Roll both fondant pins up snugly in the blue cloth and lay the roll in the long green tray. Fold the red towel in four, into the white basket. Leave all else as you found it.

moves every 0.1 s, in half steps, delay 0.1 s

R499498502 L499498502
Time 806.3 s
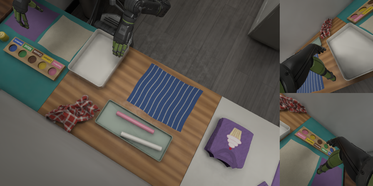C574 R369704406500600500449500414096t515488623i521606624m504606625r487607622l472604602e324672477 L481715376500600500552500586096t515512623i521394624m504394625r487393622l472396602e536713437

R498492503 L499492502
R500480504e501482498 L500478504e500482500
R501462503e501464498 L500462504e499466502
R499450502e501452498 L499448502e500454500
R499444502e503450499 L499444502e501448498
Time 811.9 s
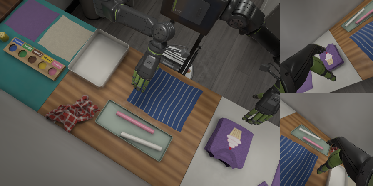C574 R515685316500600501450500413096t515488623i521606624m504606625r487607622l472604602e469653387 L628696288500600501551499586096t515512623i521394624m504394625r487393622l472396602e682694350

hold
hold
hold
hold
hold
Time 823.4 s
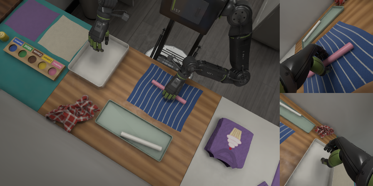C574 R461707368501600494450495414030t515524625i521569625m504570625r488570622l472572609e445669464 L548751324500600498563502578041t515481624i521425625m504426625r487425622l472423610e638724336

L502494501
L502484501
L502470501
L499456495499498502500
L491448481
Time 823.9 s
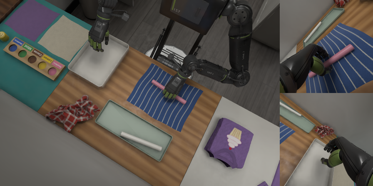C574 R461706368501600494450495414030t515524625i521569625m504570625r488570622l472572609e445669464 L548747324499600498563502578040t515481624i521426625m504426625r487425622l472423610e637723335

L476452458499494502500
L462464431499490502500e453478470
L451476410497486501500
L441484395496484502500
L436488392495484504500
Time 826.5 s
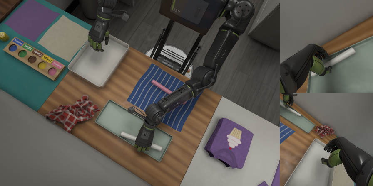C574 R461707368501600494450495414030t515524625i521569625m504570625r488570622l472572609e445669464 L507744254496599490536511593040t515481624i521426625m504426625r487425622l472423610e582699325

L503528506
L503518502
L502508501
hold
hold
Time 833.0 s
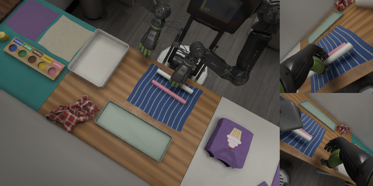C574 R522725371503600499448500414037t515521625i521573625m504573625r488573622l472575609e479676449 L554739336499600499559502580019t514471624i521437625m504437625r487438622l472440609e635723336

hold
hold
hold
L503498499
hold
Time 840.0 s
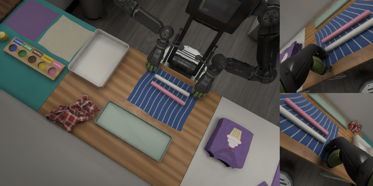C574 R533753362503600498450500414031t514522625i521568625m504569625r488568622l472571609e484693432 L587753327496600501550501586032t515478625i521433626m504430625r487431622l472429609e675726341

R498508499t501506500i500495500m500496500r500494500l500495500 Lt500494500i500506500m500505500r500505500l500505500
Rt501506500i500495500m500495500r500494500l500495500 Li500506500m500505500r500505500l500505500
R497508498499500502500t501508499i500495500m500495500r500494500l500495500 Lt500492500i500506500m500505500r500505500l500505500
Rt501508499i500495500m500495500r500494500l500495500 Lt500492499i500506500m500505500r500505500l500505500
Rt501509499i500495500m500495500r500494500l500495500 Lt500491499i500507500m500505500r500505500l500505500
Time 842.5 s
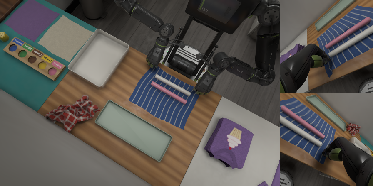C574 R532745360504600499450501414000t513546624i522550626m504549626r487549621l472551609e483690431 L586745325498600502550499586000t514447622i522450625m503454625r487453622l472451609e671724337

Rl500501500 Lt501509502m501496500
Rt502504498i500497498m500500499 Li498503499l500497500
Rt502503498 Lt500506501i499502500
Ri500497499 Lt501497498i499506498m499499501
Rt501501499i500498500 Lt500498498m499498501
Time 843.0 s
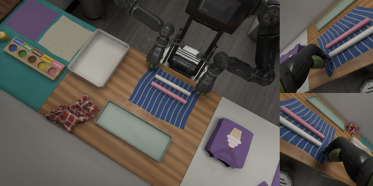C574 R531745360504600499450501414000t513545623i522551625m504550625r487551621l472553609e483689431 L586744325498600502550499586000t514452623i522447627m504453624r487449622l472447609e671724337

R499500502 Lt500502499i500504498m499497501
Rm500501501 Lt500505501i500502500
Ri500499499 Lt500503500
Rt501501499m499501501 Lt499503500m499496502
Rt500500499i500501500
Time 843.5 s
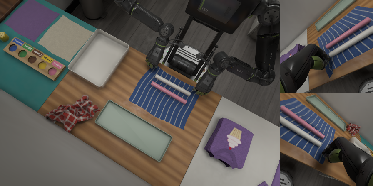C574 R531745360504600499450501414000t513544623i522550626m504550625r487551621l472553609e483689431 L586744325498600502550499587000t514452621i523447626m503453624r487449622l472447609e671724337

hold
Rt501502499
Lt499503501i500501500
Rt501500500i502507502m500502500r500502501l500502500 L502500501t499506501i500499500m499494502r500497500l500498500
R501498498t501489501i502515503m500511501r500511501l499509501 L504500498t498517502i501490502m498485503r500488501l499492501
R503500495t501476501i502526502m499522502r500521501l499520501 L508502495t498528502i500478501m497475503r500483501l500483501
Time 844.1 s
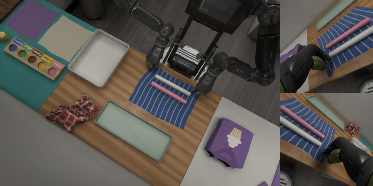C574 R531745360504600499450501414000t512542623i522550626m503552626r487552622l472554609e483689431 L586745325498600502550499586000t514455621i523448626m503449625r487448622l472446609e671724337

R504502493t501474500i501524501m500519500l501519500 L510502494t500527501i502474501m500476501r500480500l500481500
R504506493t501482500i499518499m501515499r501510499l501513499 L511504493t501518501i500481499l499483499
R502506492t501492500i498509498m502508499r500508499l501509499 L511506493t501508500i499491498m502493498r501490499l501489499e520490498
R501510494t501498500i498503498m501505499 L509510493t501502501i498498499m502498499
R501516498 L504514498i498500499
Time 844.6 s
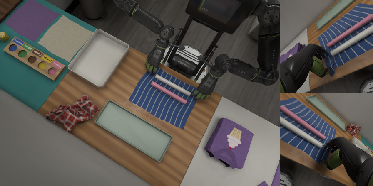C574 R532746358504600499450501414046t514516624i522577627m504576626r488574622l472576610e483690430 L589746323498600502550499586047t513484623i523422627m502423626r487425622l472423609e675723337

R502522501t501501500 L503522499t501499501m501500500
R502526501 L502526501i499501499
R502522501t501501501i500499500m500499500 L502524501
R502516501 L502516501t501499500
R501510503 L501510503
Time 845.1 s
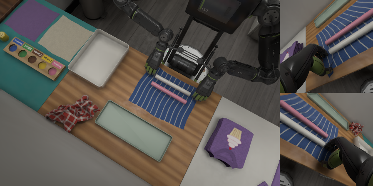C574 R532753357504600498450500414045t515516624i521577625m504576625r487577621l472579610e484693429 L589753323498600502550499587046t514484624i521423625m504423626r488423622l473421609e677724339

R501506503t500501500
hold
Rm501501501 Lt500499500m501501500
hold
Rt500505500i500495500m500496501r500495500l500496500 L501504503t500495500i500505500m500505500r500505500l500504500
L501506503500502500500
Rt500505500i500495500m500496500r500495500 Li500505500r500505500l500504500
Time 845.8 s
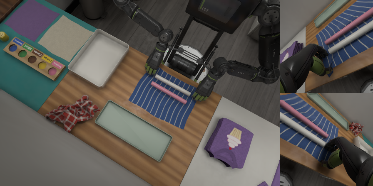C574 R532753358503600498450500414043t515517624i521575625m504575625r487576621l472578610e484693429 L589753323497600502550500587044t514483624i521424625m504424625r488424622l473422609e677724340

Rt500505500i500495500m500495500r500495500l500496500 L502506501500500500500t501496500i500505500m500505500r500505500l500504500
Ri500495500m500495500r500495500l500496500 Lt501496500i500505500r500505500l500504500
Rt500505500i500495500r500495500l500496500 Lt501495500i500505500m500505500r500505500l500505500
Rt501505500i500495500m500496500r500495500l500495500 Li500505500m500505500r500505500l500505500
Rt501506500i500495500m500496500r500495500l500495500 Lt500495500i500505500r500505500l500505500
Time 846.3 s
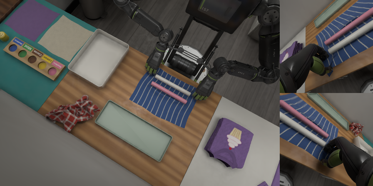C574 R532753358504600498450500414032t514521625i521567625m504568625r487567621l472571610e484693429 L589753323497600502551500586034t515480624i521432625m504431625r488433622l472429609e678724340

Rt501506500i500494500m500496501r500495500l500495500 Lt500495500i500506500m500505500r500505500l500505500
Rt501507500i500494500m500496501r500495500l500494500 Lt500499500i500506500m500505500r500505500l500505500
Rt500507499i500494499m500495500r500495500l500494500 Li500506500m500505500r500505500l500506500
Rt500507500i500494500m500495500r500495500l500494500 Li500506500m500505500r500505500l500506500
Rt500506500i500494500m500495500r500495500l500494500 Li500507500m500505500r500505500l500506500
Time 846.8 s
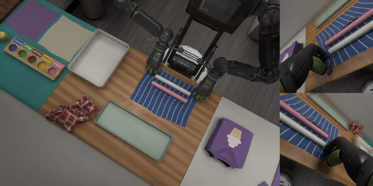C574 R532753358504600498450500414018t515528625i521560626m504562625r487560622l472563610e484693429 L589753323497600502551500586025t515479625i521440626m504438625r488440622l472437609e678724340

Rt500505500m500496500r500495500l500494500 Li500507499m500505500r500505500l500506500
Rt500507499i500494499m500495500r500495500l501494500 Li499508499m500505500r500505500l500506500
Rt500508499i500494499m500495500r500495500l501494500 Li499507499m500505500r500506500l500506500
Rt500508499m500495500r500495500l501494500 Li500506499m500505500r500506500l501506500
Rt500506500i500496500m500495501r500495500l500495499 Lm500505500r500505500
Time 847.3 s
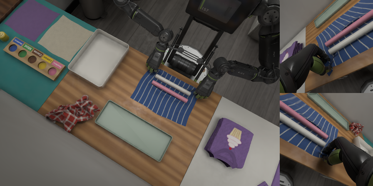C574 R532753358504600498450501414004t515534625i521551625m504555625r487552622l472554610e484693429 L589753323497600502551500586016t515478624i521449626m504446625r488448622l472446610e678724340

Rt500506500i499496499m500495500r500496500 Li500503499m500505500
Rt501507500m500495500 Lt500497500i500501500m500503500
Rt501511497i499494498m500498499 Lt502478495i499509496m500503498
Rt504529488i498484493m501493496 Lt504462487i498517492m501507496l500501500
Rt506543477i497475488m501489494 Lt506454478i497520488m501511493
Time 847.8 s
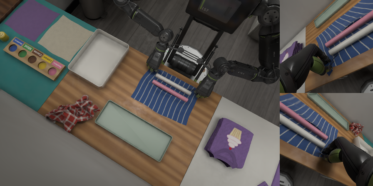C574 R532752358504600498450501414000t514537626i522551626m504549625r487547622l472549609e484693429 L589753323497600502551500586001t515471623i521458623m504453624r488453622l473450610e678724340

Rt507546472i496474486m501487493 Lt505459480m501510495
Rt507545473
Lt506461480m500509496
Lm501510495
Lt507462479
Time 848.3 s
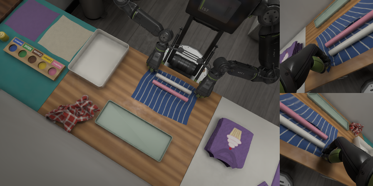C574 R532753358504600498450500414000t514539625i522549625m505550625r487547622l472549609e484693429 L589753323497600501551500586000t514465623i521454624m505455623r488453622l473451610e678724340

hold
Lt507462479
hold
hold
hold
hold
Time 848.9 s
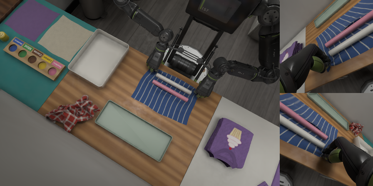C574 R532753358504600498450500414000t514539625i522549625m505550625r487547622l472549609e484693429 L589753323497600501551500586000t514464623i521454624m504455623r488453622l473451610e678724340

Lt507462479
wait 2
R499506502 L502504501
R499504502 L502502501
R499502502
L502500501
R499500502
L502498501
hold
R499498502
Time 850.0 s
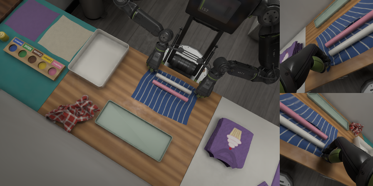C574 R532752358504600499450501414000t514539625i522549625m505550625r487547622l472549609e484693429 L589753323497600502551500586000t514464623i521454624m504455624r488453622l473451610e678724340

L502496501t507462479
R501496503
R501494503m501486492 L500492500
R501490503 L501490503
R502486501 L501486503
R502480501m503486493 L501482503
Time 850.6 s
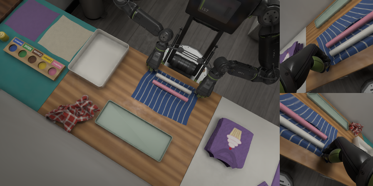C574 R532752358504600499450501414000t513541624i522549625m502550625r487547622l472549609e484693430 L589752323497600502551500586000t514464623i521453624m504455624r488453622l473451610e677723339

R502478501t508543474i496474486 L502478501
R501478503 L500478500
R501482503 L500480500
R502486501 L501486503
R502492501 L501492503
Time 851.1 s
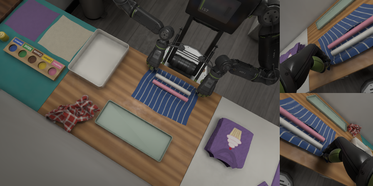C574 R532747358504600499450501414000t514542624i522550625m503550626r487547622l472549609e483691429 L589747323497600502550500586000t514464623i521453624m504455624r488453622l473451610e676722338

hold
hold
L502498501
hold
hold
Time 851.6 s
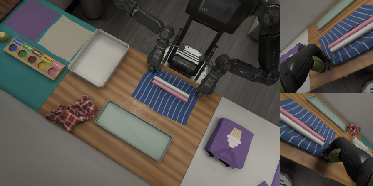C574 R532746358504600499450501414000t514542624i522550625m503550626r487547622l472549609e483690429 L589746323497600502551500586000t514464623i521453624m504455624r488453622l473451610e676722337

hold
R498496496503500499500 L498498496504500498500
R493496489508500495500 L494498490508500495500
R485496477514500492500 L487496478514500492500
R482496468521500489500 L482494471521500489500
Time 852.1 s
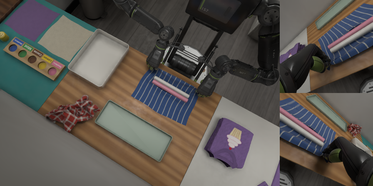C574 R531746357505600501450504414000t514542624i522550625m503550626r487547622l472549609e483690428 L589746322499600504550497586000t514464623i521453624m504455624r488453622l473451610e674722336

R477494463524500486500 L478492466524500486500
R476494458525500485500 L477494463527500486500
R476494458526500483500 L479494462528500484500
R475496460526500483500 L479496462528500484500
R475500460525500485500 L477500461525500485500
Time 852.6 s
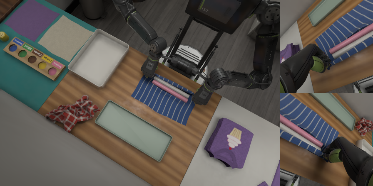C574 R526745347518596524452529417000t514542624i522550626m503550626r487547622l472549609e485685420 L583745313512596527548471583000t514464623i521453624m504455624r488453622l473451610e661718330

R477504461525500485500 L476504462525500485500
R480504463523500485500 L476506465524500486500
R480506467522500487500 L482506468522500487500
R485506477517500491500 L488504477515500490500
R492502486510500494500 L492502486510500494500
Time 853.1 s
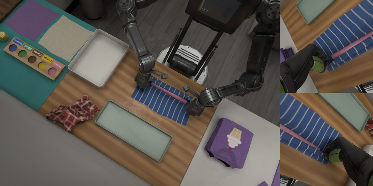C574 R520746337530584545458554427000t514542624i522550626m503550626r487547622l472549609e491685406 L578746303524584549542446572000t513462622i521453625m503454625r488453622l473451610e645712325

hold
hold
hold
hold
Lt507465481
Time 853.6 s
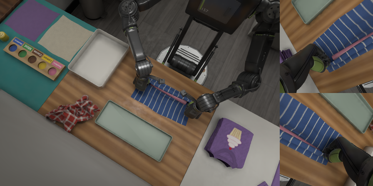C574 R519746335532581549459558430000t514543624i522550626m503550627r487547622l472549609e493685403 L577746302526581552541441570000t513462622i521452625m503454625r488453622l473451610e642710324

Rt505530484i497483491m502492494r500505500l499505501 Lt505474488i498514493m501504496r499495500l499495500
Rt503505496i499501498m501507499r499515502l499512501 Lt503495498i500496499m500490500r499485501l498489501
Rt501487500i499514500m501517500r499517500l500518501 Lt502510502i500484501m501485501r500483500l499484500
Rt501482501i498517500m500514499r501511500l500512500 Lt502514503i499482501m501486500r501489499
Rt501479502i498515499m500511499r501508499l501507499 Lt502516503i499483500m501487500r501492499
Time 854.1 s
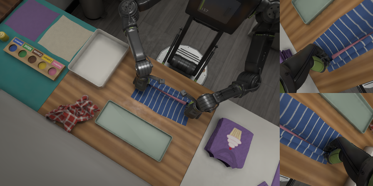C574 R519746335532581549459558430013t515535623i521561626m504564626r487562622l472565610e493685403 L577746301526581552541441570012t515467623i521440626m504440625r488437622l472437610e642710324

Rt500491501i499506500m500503499l501504499 Lt500507501i500493500m500493500r500496500l501494499
Rt500498500i500500499 Lt500501500i500499499
Rt500502500i501498500 Li500502500
Ll500499500
R500498500
R498492499497500501500 L499492497497500501500
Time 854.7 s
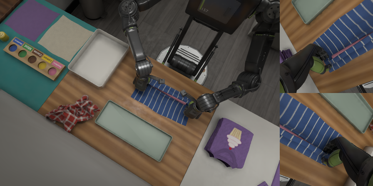C574 R519746335532581549459558430025t515527624i521567625m504567625r488567622l473569609e493685403 L577746301526581552541441570025t515473624i521434625m504433625r488433622l472431609e642710324

R499482495494500503500 L497486494494500503500
R494470490490502506500 L493474489490500506500
R490460485486500508500 L490466485486500508500
R486452485484500511500 L489462487482500510500
R479448488481500512500 L488462493478500513500
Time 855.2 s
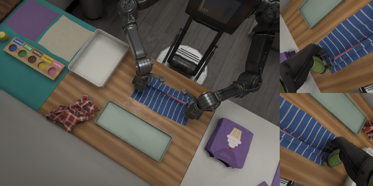C574 R517741332529585543457552426025t515527624i521567625m504567625r488567622l473569609e492682404 L575742299523585547543448574024t515473624i521434625m504433625r488433622l472431609e642709323

R468450495479500511500 L485466505474500513500
R456454507478500513500 L483472520471500513500
R446456517476500514500 L481480535470500515500e520512505
R439458524475500515500 L482484545469500517500
R435458527475500515500 L482484550469500517500
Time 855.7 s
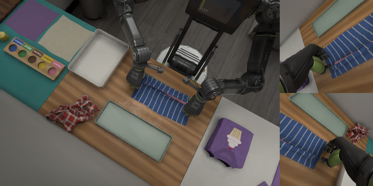C574 R507729331519595525452531418025t515527624i521567625m504567625r488567622l473569609e486677413 L570735300512596524548473583024t515473624i521434625m504433625r488433622l472431609e646710323

R436458525475500515500 L482486550470500515500
R440462523477500515500 L483490553470500515500
R448468521481500512500 L483496557469500517500
R463476515486500508500 L485504565469500517500
R478482510490500506500 L487512573469500517500
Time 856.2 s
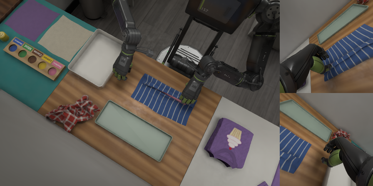C574 R488719337505600502450504414025t515527624i521567625m504567625r488567622l473569609e480674433 L563732315496600492550509586024t515473624i521434625m504433625r488433622l472431609e648717329

R490490506 L488516579469500517500
L488516579471500518500
L488516575474500517500
L492516565476500514500
L495510548482500510500e486516520
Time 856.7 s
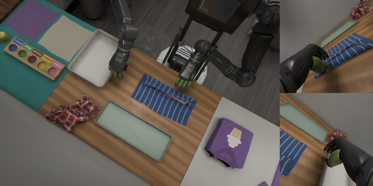C574 R486718337504600499450501414025t515527624i521567625m504567625r488567622l473569609e479674434 L559736333482593468547537580024t515473624i521434625m504433625r488433622l472431609e645725336

L497506533489500507500e489508510
L499502513494500503500
hold
hold
hold
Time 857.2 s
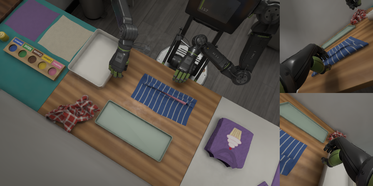C574 R486718337504600499450501414025t515527624i521567625m504567625r488567622l473569609e479674434 L558738340477588459545547576024t515473624i521434625m504433625r488433622l472431609e643728339

hold
hold
R503496502 L504496500
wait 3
Lt504498500i501495501m500499500
Lt527487498i502477501m500488503r500494501l500499500
Lt546468485i504447491m500455502r498473502l497490500
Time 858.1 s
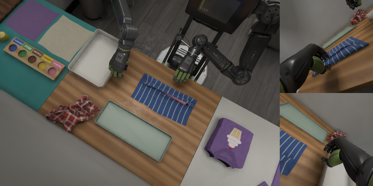C574 R486717337504600499450501414025t515527624i521567625m504567625r488567622l473569609e479674434 L558738340477588459545547576024t516473624i521433625m504433625r488433622l472431609e643728339

Lt547450469i504440480m500436493r496444493l492473496
Lt523441457i504448472m501430475r495434478l490459486
Lt496451462i502471478r497453478l491459479
Lt487471477i501488489r499478484l495472480
Lt492490492i500495495m500493492r500491491
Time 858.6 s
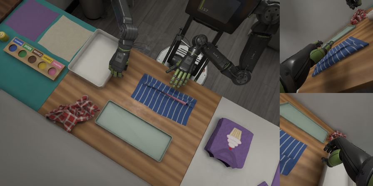C574 R486718337504600499450501414025t515527624i521567625m504567625r488567622l473569609e479674434 L558738340477588459545547576033t564403579i526359600m504351607r483362604l461386594e643728339

Lt495496498r500495494l499495495
L502508501l500498498
L503522502m500499499
L505544503
L506566506
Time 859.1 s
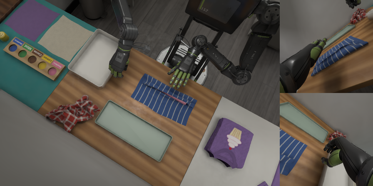C574 R486718337504600499450501414025t515527624i521567625m504567625r488567622l473569609e479674434 L558741340477588459545547576030t556397575i526356597m504347602r483356597l460377585e645729340

L506580506t500500499e526516515
L506580506e520514514
Re501494498 L504568505t499500500e515512514
L503552502e510508511
L498534492
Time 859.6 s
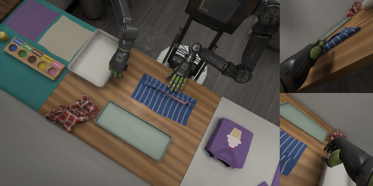C574 R486717337504600499450501414025t515527624i521567625m504567625r488567622l473569609e479673434 L559761341477588459545547576030t556396574i526356597m504347602r483356597l460377585e650733344

L490520478
L479508464
L472500453
R503498499 L470496445e482482480
L467494441i501501501r500500501e481480477
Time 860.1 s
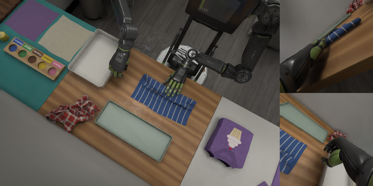C574 R486717337504600499450501414025t515527624i521567625m504567625r488567622l473569609e479673434 L555765334477588459545547576030t555396575i526356596m504346601r483355597l460377585e648732343

L469496442e479482481
L468496444499500502500t501500500e480484483
L468496444e479484485
L469496442496500502500e478484487
L468496444e474484489
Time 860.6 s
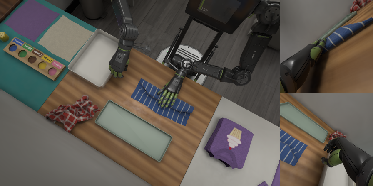C574 R486718337504600499450501414025t515527624i521567625m504567625r488567622l473569609e479673434 L545765318476588459544547576030t556396574i527357597m504347602r483355597l460377585e643727338

L468494444496500502500e473484491
L468496444496500502500t499500500e472484493
L468496444496500502500e469484493
L470496445e469484493
L472498449499500502500e470486496
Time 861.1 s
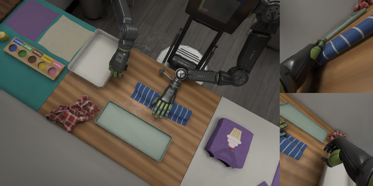C574 R486718337504600499450501414025t515527624i521567625m504567625r488567622l473569609e479673434 L536764302475586456544550575029t555396574i527357597m504347602r483355597l460377585e635722335

L473498451e469484498
L474498454t501500500e468484500
L476498453e465484500
L475496455e464482502
L477494456
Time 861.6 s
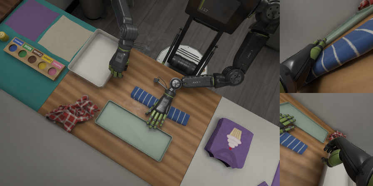C574 R486718337504600499450501414025t515527624i521567625m504567625r488567622l473569609e479673434 L528764289475586456544551574030t556396574i527357597m504347602r483355597l460377585e627718335

L477492461
L482480468502500501500
L489464479505500499500
L498444492510500494500
L508428507518500490500
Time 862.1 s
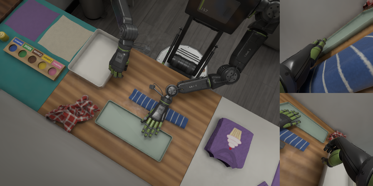C574 R486718337504600499450501414025t515527624i521567625m504567625r488567622l473569609e479673434 L522760279475587458544549575029t556396574i527357597m504347602r483355597l460377585e619713334

L511414516523500485500e507450465
L515410523526500483500
L515418523525502485500
L512438519521502489500
L508462510513500494500
